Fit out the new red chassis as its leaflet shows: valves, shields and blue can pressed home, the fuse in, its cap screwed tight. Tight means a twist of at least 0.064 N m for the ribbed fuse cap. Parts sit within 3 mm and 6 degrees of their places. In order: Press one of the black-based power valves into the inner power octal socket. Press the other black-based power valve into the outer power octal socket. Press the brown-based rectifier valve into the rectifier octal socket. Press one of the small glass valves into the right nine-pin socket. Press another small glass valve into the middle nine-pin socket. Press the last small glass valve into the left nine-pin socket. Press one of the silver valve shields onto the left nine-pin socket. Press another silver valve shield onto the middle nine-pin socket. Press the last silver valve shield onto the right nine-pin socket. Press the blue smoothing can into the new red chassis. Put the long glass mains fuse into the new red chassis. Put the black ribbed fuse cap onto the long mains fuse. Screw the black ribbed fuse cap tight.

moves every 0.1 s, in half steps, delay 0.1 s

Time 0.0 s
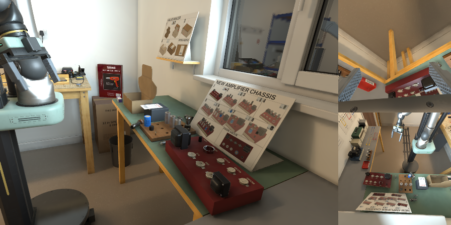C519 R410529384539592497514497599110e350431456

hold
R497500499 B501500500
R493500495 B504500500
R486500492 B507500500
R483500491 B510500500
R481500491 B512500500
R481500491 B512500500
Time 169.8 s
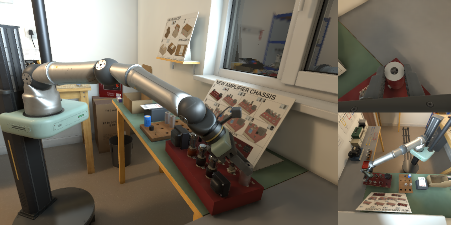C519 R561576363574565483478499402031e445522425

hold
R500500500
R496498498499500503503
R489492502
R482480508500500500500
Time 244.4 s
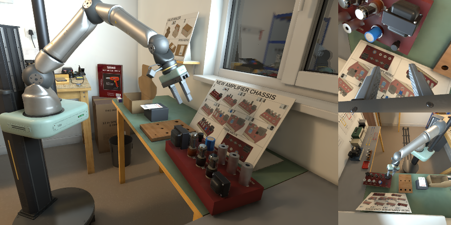C519 R518547428549587491439542567045e417465477

done
